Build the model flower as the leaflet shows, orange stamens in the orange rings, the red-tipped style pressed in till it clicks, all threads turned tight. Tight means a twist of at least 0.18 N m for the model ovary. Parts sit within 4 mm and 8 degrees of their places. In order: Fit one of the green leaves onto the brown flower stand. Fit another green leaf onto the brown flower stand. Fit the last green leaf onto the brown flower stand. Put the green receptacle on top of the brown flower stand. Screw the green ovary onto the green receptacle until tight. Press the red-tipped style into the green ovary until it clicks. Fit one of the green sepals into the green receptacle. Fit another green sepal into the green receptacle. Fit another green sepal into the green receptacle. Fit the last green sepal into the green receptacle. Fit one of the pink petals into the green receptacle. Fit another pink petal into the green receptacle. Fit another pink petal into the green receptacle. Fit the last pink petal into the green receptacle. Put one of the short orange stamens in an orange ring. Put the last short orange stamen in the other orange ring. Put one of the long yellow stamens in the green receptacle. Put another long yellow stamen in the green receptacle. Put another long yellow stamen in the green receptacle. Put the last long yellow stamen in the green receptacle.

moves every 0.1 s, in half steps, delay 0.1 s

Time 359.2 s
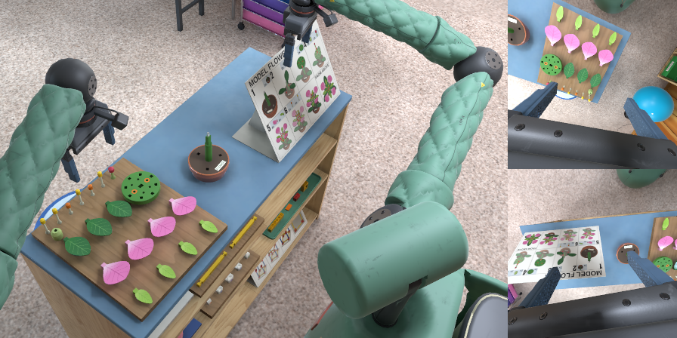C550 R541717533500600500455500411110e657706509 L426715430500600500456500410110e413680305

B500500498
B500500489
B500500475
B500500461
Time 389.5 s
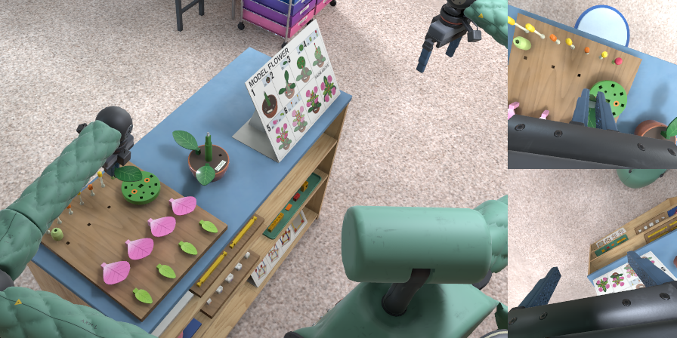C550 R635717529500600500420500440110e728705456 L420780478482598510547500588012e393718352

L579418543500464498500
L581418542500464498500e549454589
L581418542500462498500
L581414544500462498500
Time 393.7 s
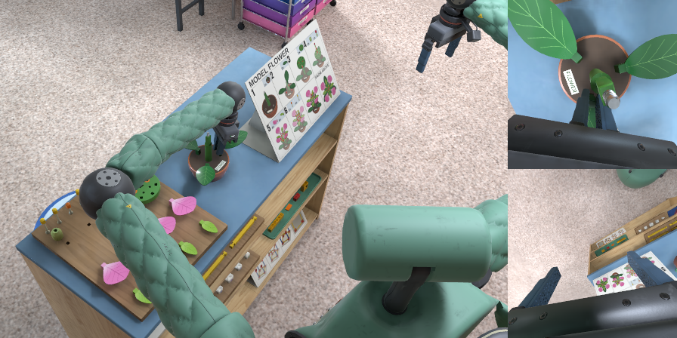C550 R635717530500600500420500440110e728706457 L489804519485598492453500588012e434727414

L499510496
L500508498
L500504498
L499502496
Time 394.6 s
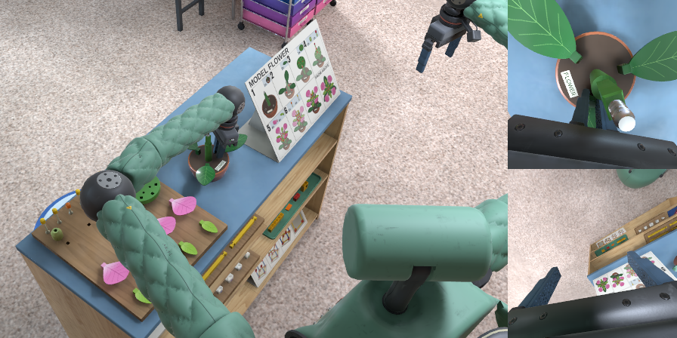C550 R635717530500600500420500440110e728705457 L489808518485599492453500588012e434729414

hold
hold
L499492496
L499484496
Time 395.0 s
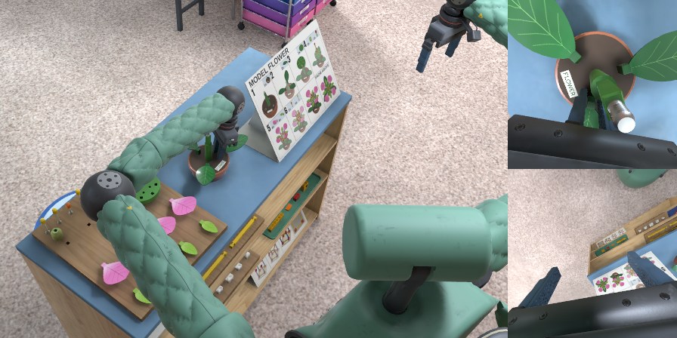C550 R635717530500600500420500440110e728705457 L489808519485599492453500588019e434729415

L500472498
L502458498
L502438498
L499418496
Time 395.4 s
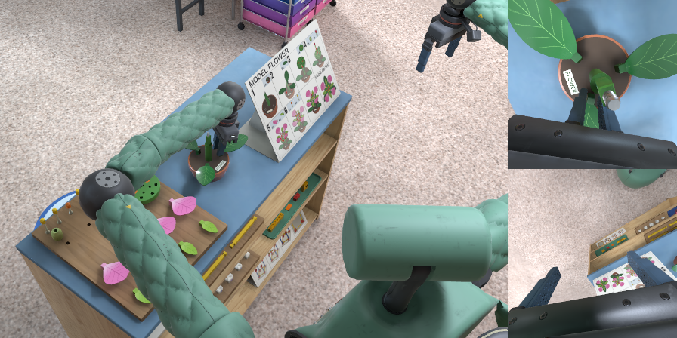C550 R635717530500600500420500440110e728705457 L489803519485599492453500588019e434726414

L499398496e511452504
L499382496e516444507
L495374493500498500500e513442502
L483380487500496498500e503450491
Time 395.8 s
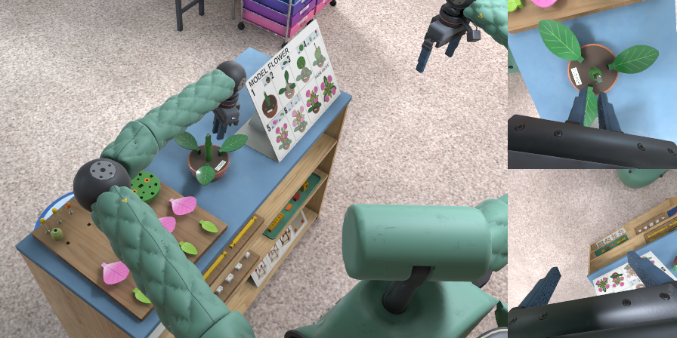C550 R635717530500600500420500440110e728705456 L489782518485599492453500588019e433715413

L460392473501494496540e484458477
L433416455503490495540e459472455
L412454441503488495540e443492441
L407496435503486493540e438516438
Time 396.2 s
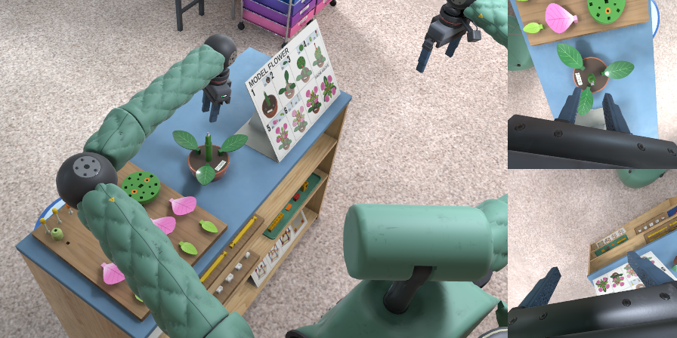C550 R635717530500600500420500440110e728705457 L480760513487599493449499586047e427704404

L407530435503486493540e435532431
L410554439505486493524e439542434
L417564444505486493500e446548439
L416568442505486493500e450550438
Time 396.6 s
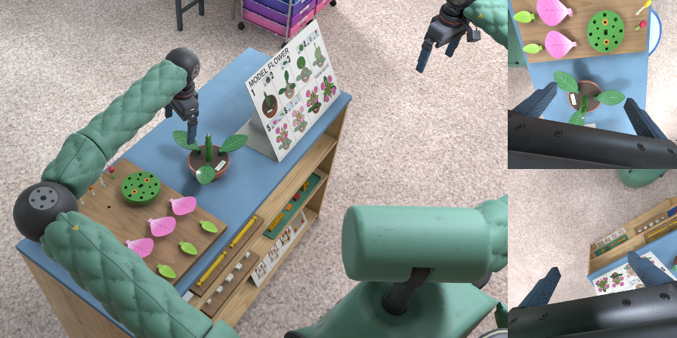C550 R634717529500600500420500440110e728705457 L460765500493600495441499580110e411709387

L414568442505486493500
L414568442505486493500
L419568444503486495500
L423570447504490497500e469544441
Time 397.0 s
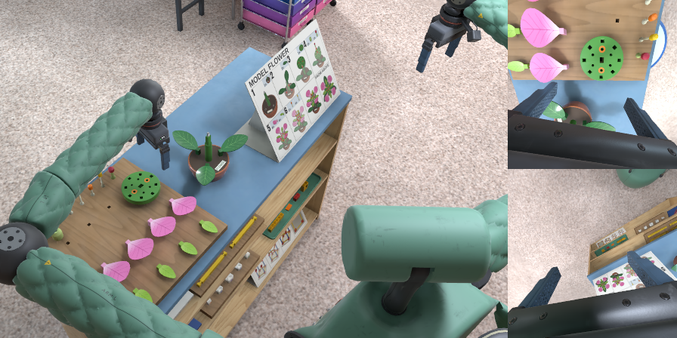C550 R635717529500600500420500440110e728706457 L442780488498600498432500574110e400719370

Re493510516 L440570458504494497500e480536459
L460566473
L481558485500498500500
L493544493
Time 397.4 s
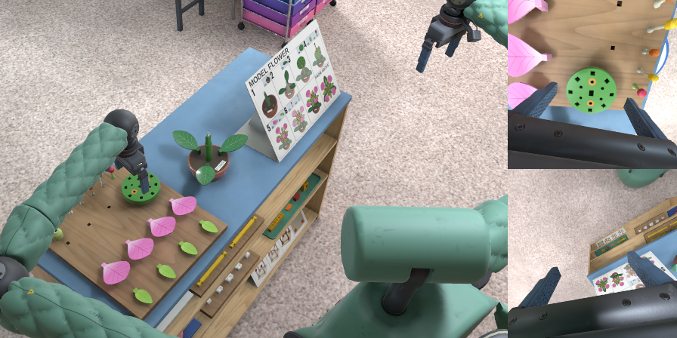C550 R635717529500600500420500440110e729705456 L429796479500600500428500570110e394727358

L499534496
L499520496
L499508496
L500502498
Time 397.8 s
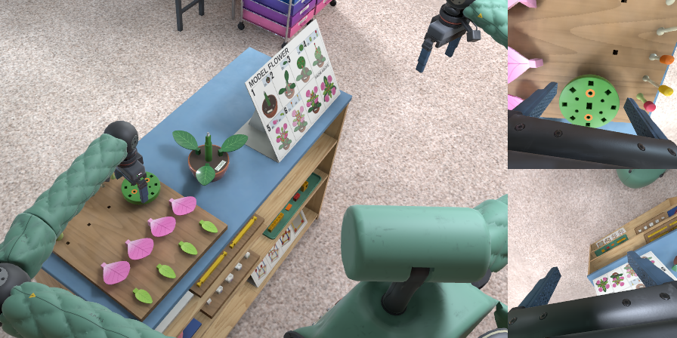C550 R634717530500600500420500440110e728705456 L428804479500600500428500569110e394731357

hold
hold
hold
L500506498
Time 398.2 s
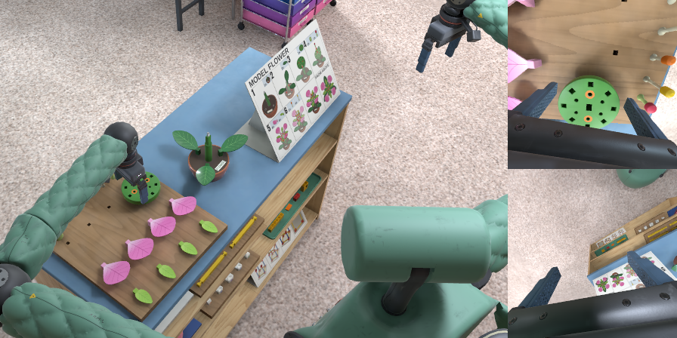C550 R634717530500600500420500440110e728705456 L428805479500600500428500569110e394732358

L500514500
L502516500500502500500
L500516500e507508519
L500520498e504510513
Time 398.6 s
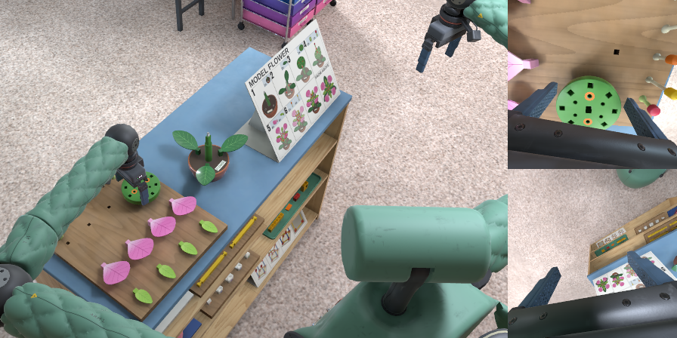C550 R635717530500600500420500440110e728705456 L428807479500600500428500570110e394733358

Re491516518 L500524498e506514513
L502522498
L502508502
L504508501
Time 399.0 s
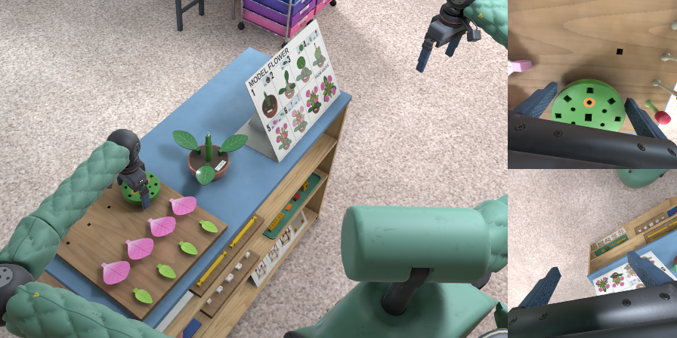C550 R635716530500600500420500440110e728705457 L428812480500600500429500570110e394734359

L505500505
L505498503
L504498501
hold
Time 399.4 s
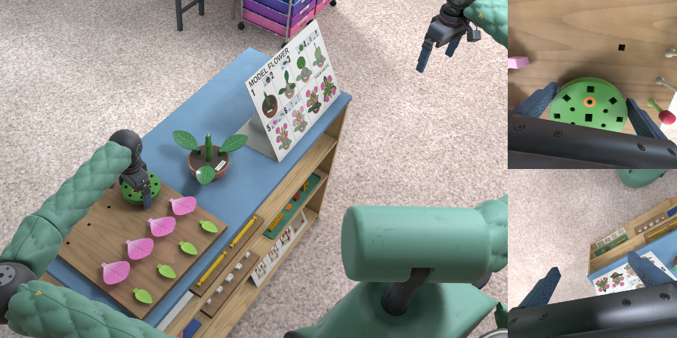C550 R635717530500600500420500440110e728705456 L429814481500600500428500570110e395735361

L502498498500500500495
hold
hold
hold
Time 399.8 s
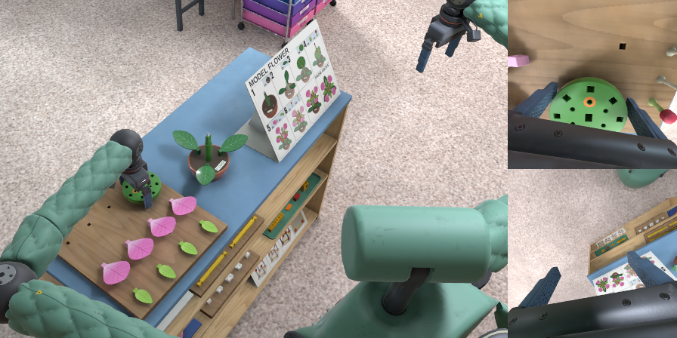C550 R635717530500600500420500440110e728705456 L430814481500600500428500570110e395735361

L500494498
L500480498
L500460498
L502434498
L504412499e503466508
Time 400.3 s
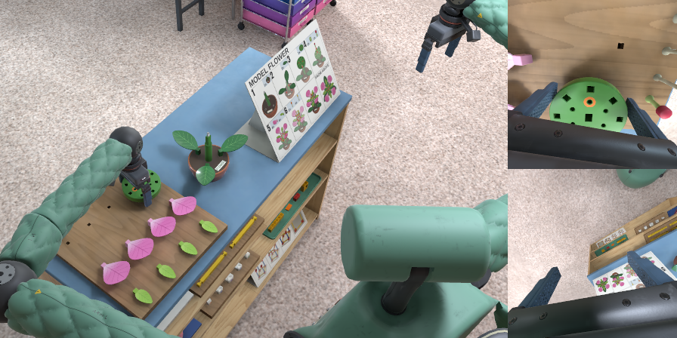C550 R634717530500600500420500440110e728705456 L430810481500600500428500570110e395734361

L520396509e510454523
L538392520500498498500e517454536
L552388529e526452552
L557390534500498500500e531452557
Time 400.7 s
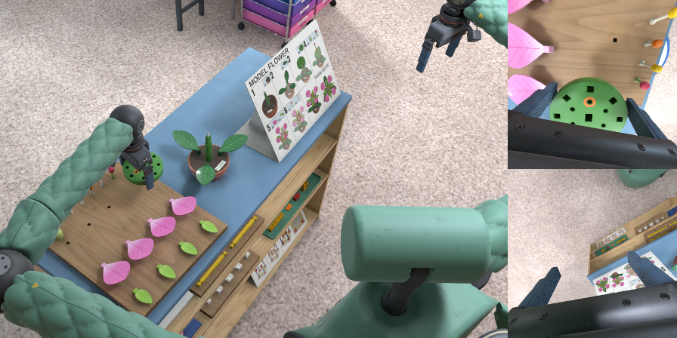C550 R635716529500600500420500440110e729705456 L434790483500600500428500570110e396724363

L559392534500496500500e533456557
L559392534e534456555
L563396533502498500500e539454558
L570404538502498500500e547456567
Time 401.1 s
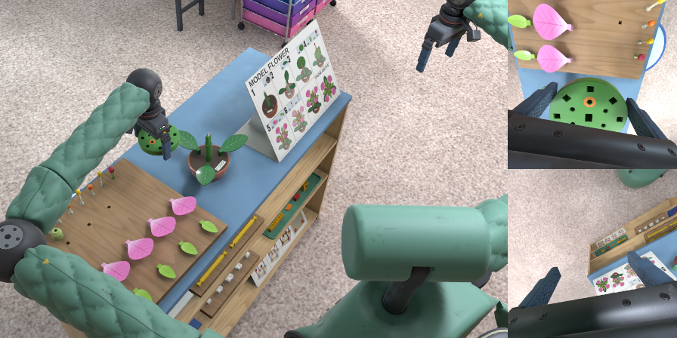C550 R635717530500600500420500440110e728705457 L447767492500600499427501568110e402713372

L584430548e555470579
L595470554500498500500e560488587
L593514554e560508587
L582546548500498500500e552528576
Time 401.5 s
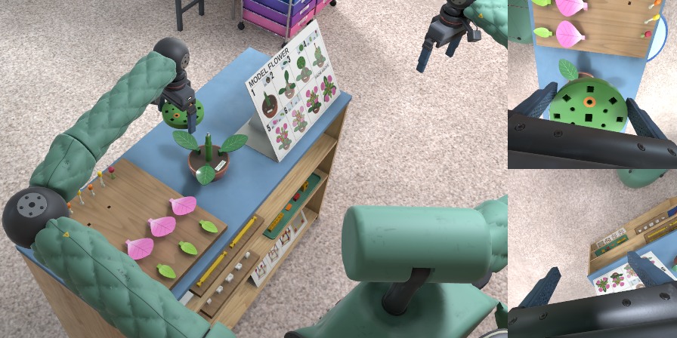C550 R635717529500600500420500440110e728706457 L464753502500600500426500567110e412705387

L554562531502498500500e537538556
L531564515e523538538
L513552502e512532522
L506540497
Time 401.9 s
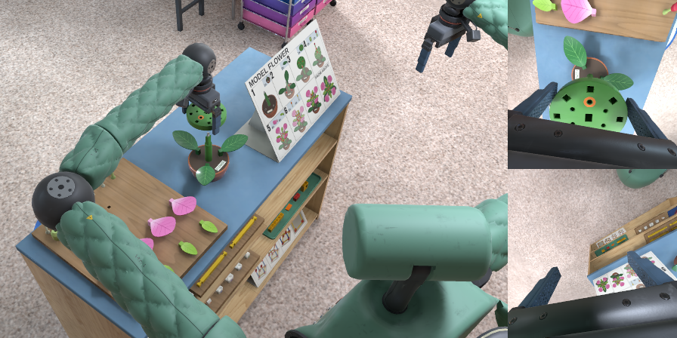C550 R634717530500600500420500440110e728706457 L477765510500600499425500566110e419710397

L499526496
L500516498
L500504498
hold
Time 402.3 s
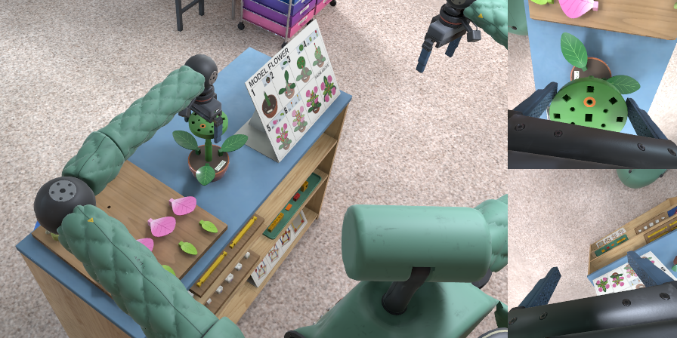C550 R635717529500600500420500440110e728706457 L478773510500600500425500566110e419714398

L499496496
hold
hold
L499504496
L497512496498500500500
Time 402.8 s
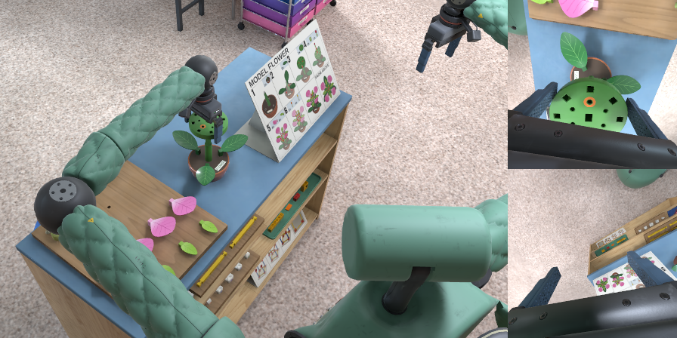C550 R635717529500600500420500440110e728706457 L478773510500600500425500566110e419714398

L497514496
L500512498
L499514496
L499514496
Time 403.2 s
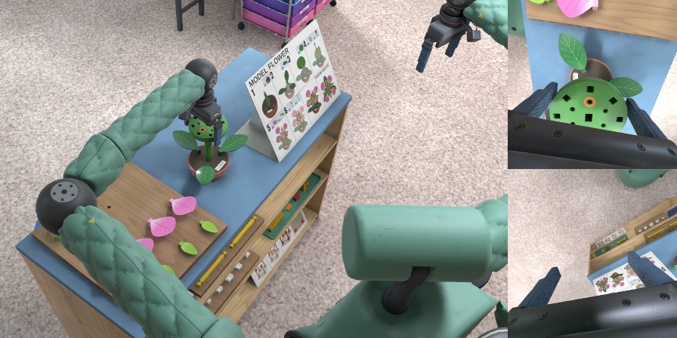C550 R635717530500600500420500440110e728706457 L478777510500600499425501566110e419716398

L500510498
L500508498
hold
L499498496
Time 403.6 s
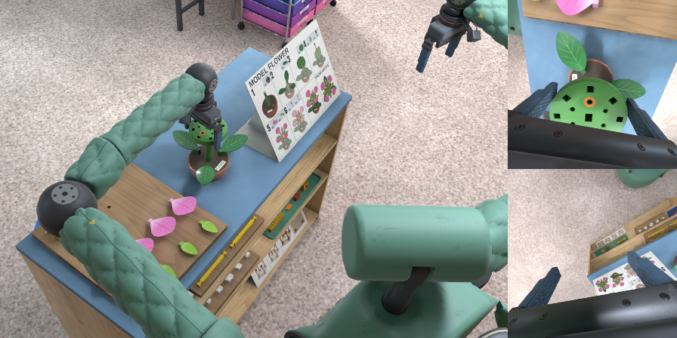C550 R635717530500600500420500440110e728706457 L478780510500600499425501566110e419718398

hold
hold
L500508498
L500520498
L499528496e508520513
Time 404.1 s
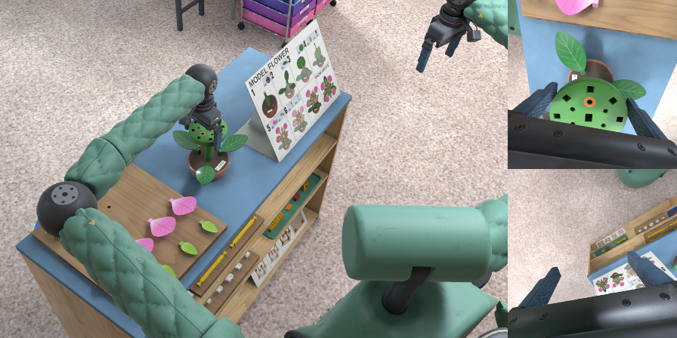C550 R635717529500600500420500440110e728706457 L478781510500600499425500566110e419719398

L499526496e508514511
L502518498
L502510498
hold
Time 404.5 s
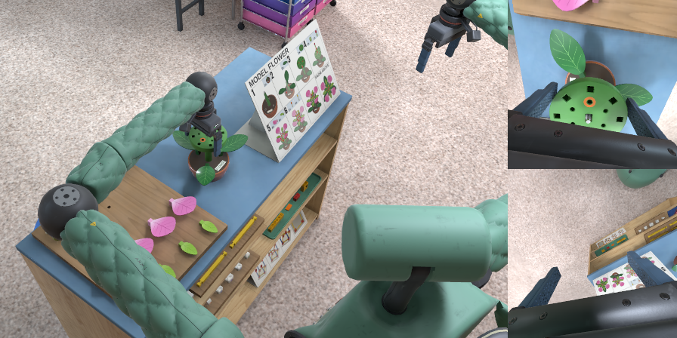C550 R635717530500600500420500440110e728706457 L478788510500600499425501566110e419721399

L500498498
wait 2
L500498498500500500510
hold
L499498496
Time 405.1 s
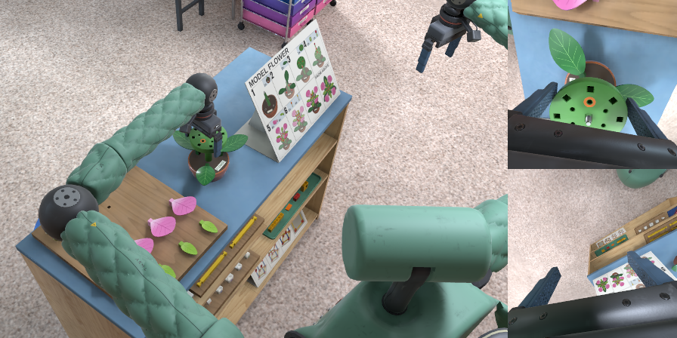C550 R635717529500600500420500440110e728706457 L478788510500600499425501566110e419722399

L497498492
L494498491
L492498489
L494492491
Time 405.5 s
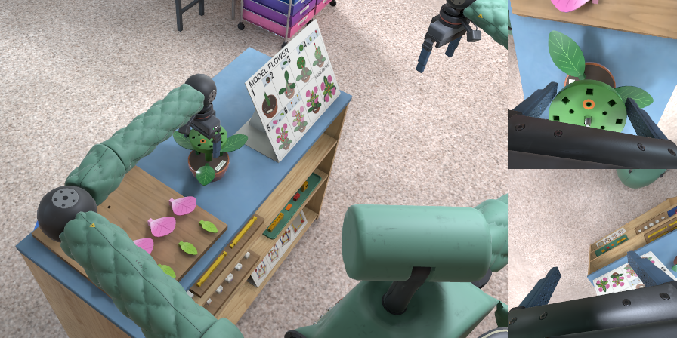C550 R635717530500600500420500440110e728706457 L477788509500600499425501566110e418722398

L497484494
L501470496
L501454496
L499434496e509472506
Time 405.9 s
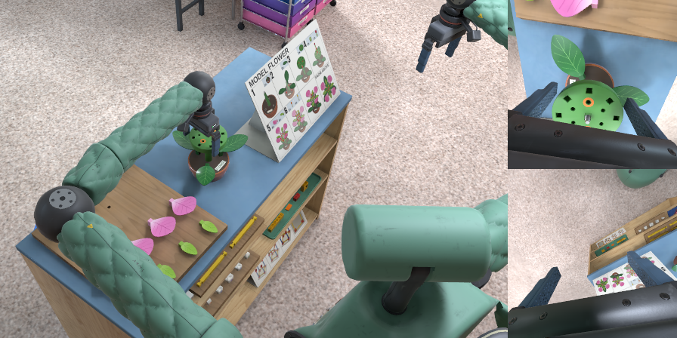C550 R635717530500600500420500440110e728706457 L477784509500600499425501566110e417721397

L495412495500498500500e509462503
L476398482500490500495e501454492
L453402464500480500500e484458470
L425424446500468500495e469468451
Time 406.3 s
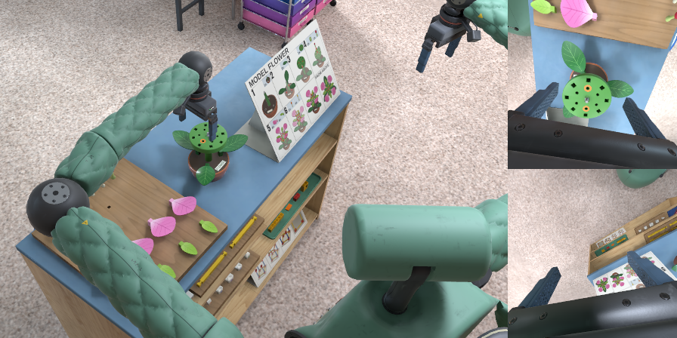C550 R635717530500600500420500440110e728706457 L473766507500600499422500562105e417711394

L407458434500456500500e455486433
L398496429500450500495e452502427
L395518427500446500500e451514421
L399528427500444500495e456520425
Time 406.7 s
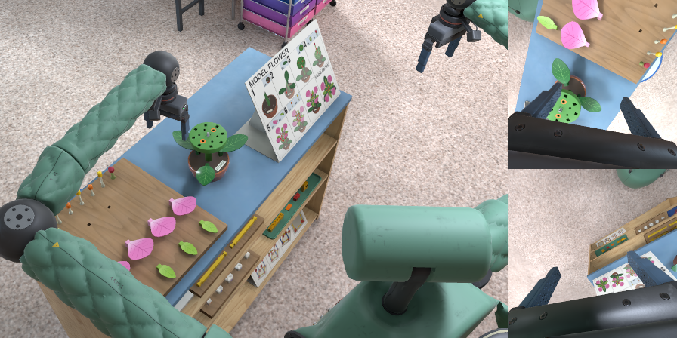C550 R634717529500600500420500440110e728706457 L453759493500600499405500532096e406706378

L400528429500444500500e460520424
L398528429500446500495e464518423
L395530425500444500500e465522421
L399530427500444500495e470524424
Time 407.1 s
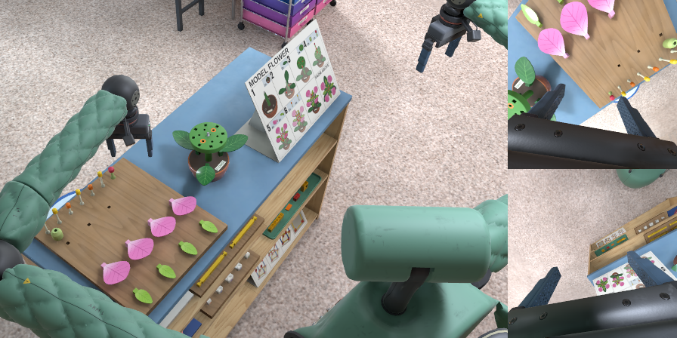C550 R635717530500600500420500440110e728706457 L431766477500600500400500491086e396710358

L397530425500444500500e474522423
L395532425500444500495e479520427
L395530427500444500500e483518430
Re493510516 L397530427500446500495e486520433
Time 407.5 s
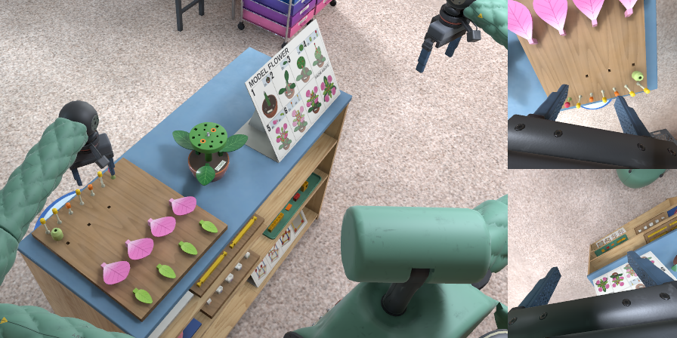C550 R634717529500600500420500440110e728706457 L408774462500600500413500450076e389714338

L399532427500448500500e488520435
L409544433500454500495
L421566445500464500500
L444580461500478500495
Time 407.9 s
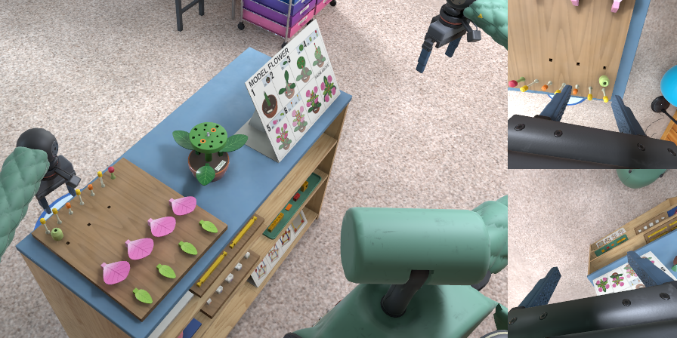C550 R635717529500600500420500440110e728706457 L387783447501600500437501422066e387718322

L469582477500488502500e496532503
Re492504514 L490568492500496502495
L499552496
L499538496500500500495
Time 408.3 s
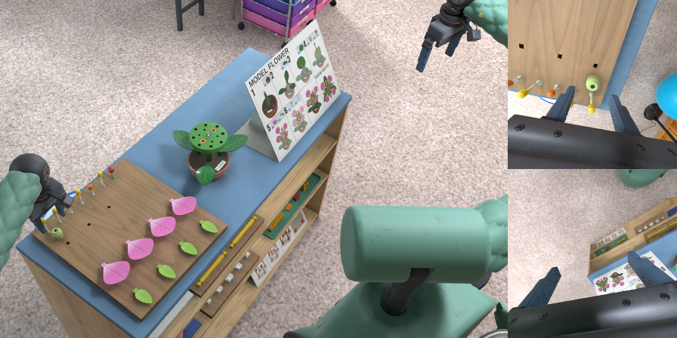C550 R634717530500600500420500440110e729705456 L381800443500600500444500417056e386724318

L500520498
L499512496500500500495
hold
L500500498500500500496
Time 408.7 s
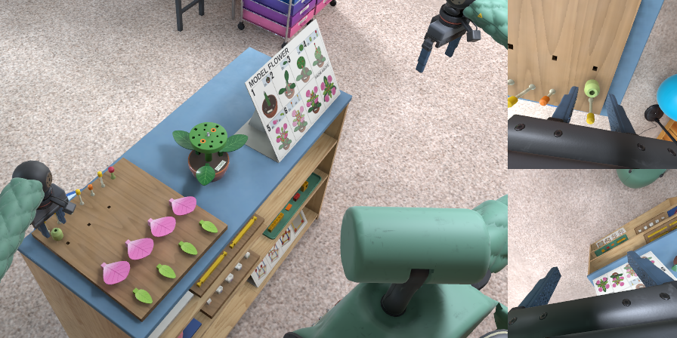C550 R634717530500600500420500440110e728706457 L381805443500600500444500417046e386728318

hold
hold
hold
L497506496e501500516
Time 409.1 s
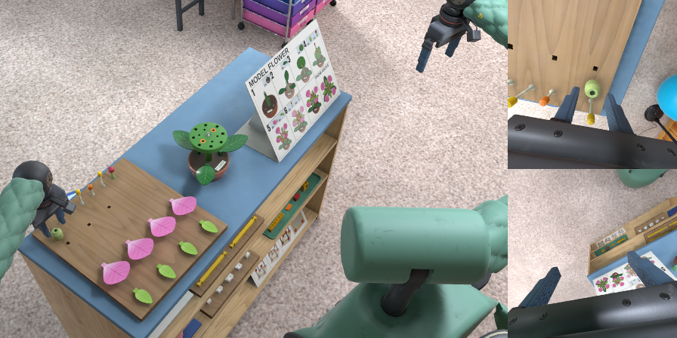C550 R635717530500600500420500440110e728706457 L381805443500600500444500417042e386728318

L495516497
L498522498
L500524498
L500526498
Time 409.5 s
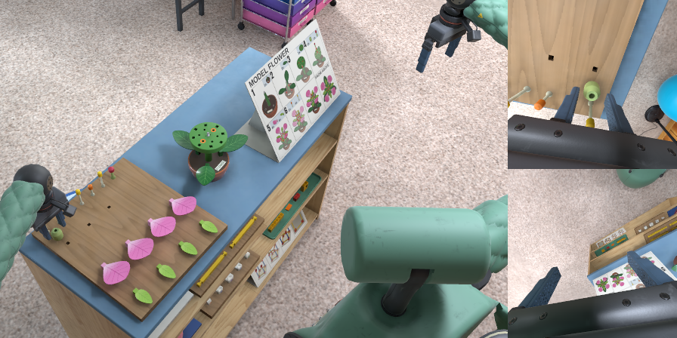C550 R635717530500600500420500440110e728705456 L381809443500600500444500417042e386728319

L500526498
L500520498
L500512498
hold
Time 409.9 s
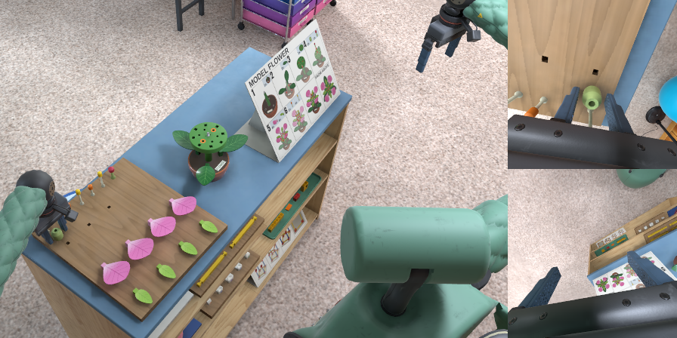C550 R634717530500600500420500440110e728705456 L380814443500600500444500417042e386731320

L502502498500500502460
L502500498500500502460
L500498498502500500460
L500496498502500500464
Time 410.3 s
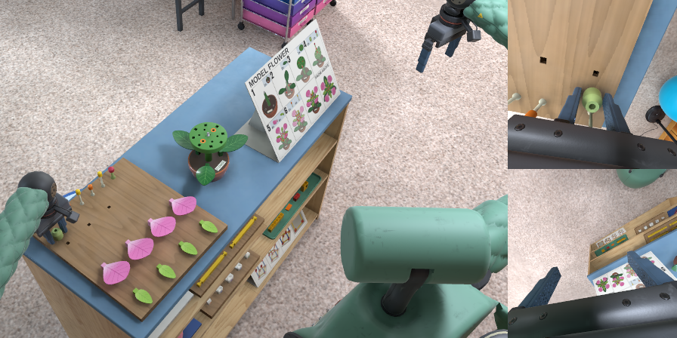C550 R635717530500600500420500440110e728705456 L381815444499600500444500417027e386731320

hold
L500498498
L500496498
L500480498
L499458496e501480508
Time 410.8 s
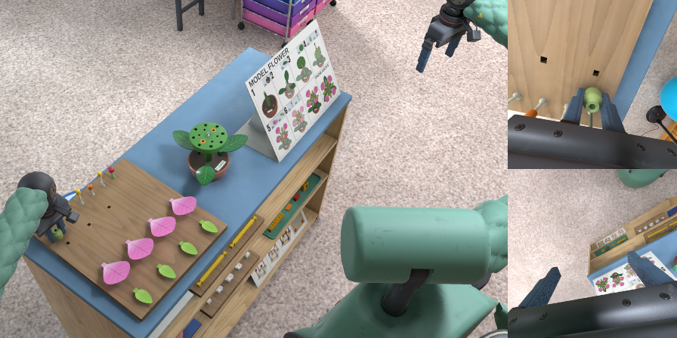C550 R634717530500600500420500440110e728705456 L381815444500600500444500417026e386732319

Re491514518 L499432496
L502410498
L507390503500498498500
L516384507498494498500
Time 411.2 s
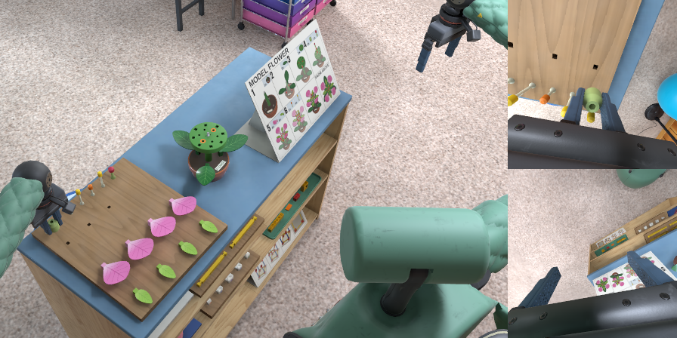C550 R635716530500600500420500440110e728706456 L381801444499600501444500417026e386725318

L541392527498488500500
L569412546500480500500e509462559
L590438561500470500500e512468577
L600456567500462500500e515472585
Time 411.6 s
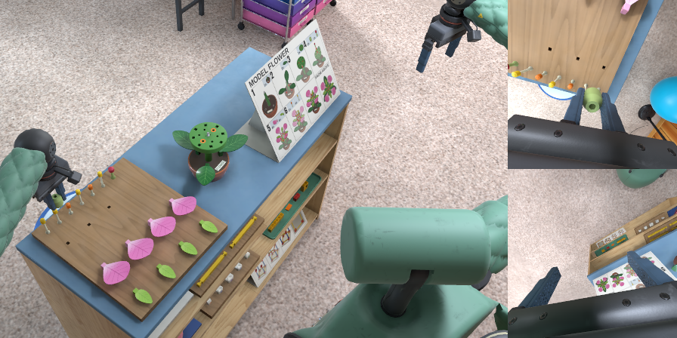C550 R635717529500600500420500440110e728706457 L390780450500600500452500412026e387717323

L602466569500460500500e519480592
L600464567502460500500e523478591
L602464569502460500500e528476597
L604464569502460500500e533476602
